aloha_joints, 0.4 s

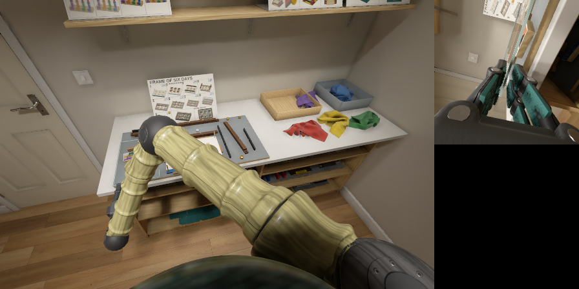R joints 87 -17 32 87 22 104 -120, 755 165 891, 98 -18 0, 0 0 -100, 13. Torso joints 801. Base. Head -24 44. Camera 125 -34 1653, 66 -29 -70, -41 -91 0
[1.527, -0.297, 0.553, 1.516, 0.389, 1.807, -2.095, 0.12, 0.801, 0.000, 0.000, 0.000, -0.418, 0.771]

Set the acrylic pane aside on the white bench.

[1.515, -0.252, 0.581, 1.465, 0.331, 1.752, -2.146, 0.12, 0.798, 0.000, 0.000, 0.000, -0.416, 0.771]
